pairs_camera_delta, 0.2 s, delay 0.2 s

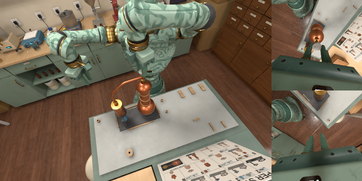R -246 -51 628, 12 54 83, -29 82 -49, 22. L 25 -80 499, 12 56 82, 53 66 -53, 28. Base. Camera 804, -13 -55 -83

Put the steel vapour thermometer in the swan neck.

R: position x=+0 y=+0 z=+0 | L: position x=+0 y=+0 z=+0 grip=+40 | base forward=+0 left=+0 turn_left=+0.0
